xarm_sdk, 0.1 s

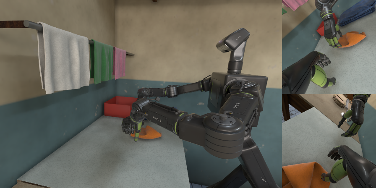R 512 42 95, -1 -13 -99, 5 99 -13, 60, tips 15 9 125, 21 84 125, 4 84 125, -12 85 122, -28 87 110. L 506 227 132, 5 -7 -100, -61 79 -9, 49, tips 14 -15 125, 21 -79 125, 4 -79 125, -13 -80 121, -28 -82 109. Base. Camera 324 858 487, 23 -95 -21, -97 -24 4
right.set_servo_cartesian([512.3, 42.4, 94.7, -172.8, 0.1, 177.2])
right.set_gripper_position(532)
right.move_thumb(15.1, 9.1, 124.6)
right.move_index(21.0, 84.1, 125.2)
right.move_middle(3.9, 84.3, 125.3)
right.move_ring(-12.2, 84.9, 121.7)
right.move_little(-27.6, 87.0, 109.6)
left.set_servo_cartesian([506.3, 227.3, 131.8, -175.1, -0.4, -142.6])
left.set_gripper_position(438)
left.move_thumb(14.5, -14.7, 124.7)
left.move_index(21.2, -79.4, 125.5)
left.move_middle(4.2, -78.9, 125.2)
left.move_ring(-12.6, -80.1, 121.3)
left.move_little(-27.6, -81.5, 109.0)
base.move(0.0, 0.0, 0.0)

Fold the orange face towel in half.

right.set_servo_cartesian([514.0, 40.0, 97.0, -174.8, 0.0, 177.2])
right.set_gripper_position(533)
right.move_thumb(15.2, 9.1, 124.6)
right.move_index(20.9, 84.3, 125.2)
right.move_middle(4.0, 84.4, 125.3)
right.move_ring(-12.1, 85.1, 121.7)
right.move_little(-27.4, 86.5, 109.7)
left.set_servo_cartesian([506.4, 227.2, 131.7, -175.1, -0.4, -142.6])
left.set_gripper_position(437)
left.move_index(21.1, -79.3, 125.5)
left.move_middle(4.2, -79.6, 125.2)
left.move_ring(-12.5, -80.3, 121.3)
left.move_little(-27.5, -81.0, 108.9)
base.move(0.1, 0.0, 0.0)
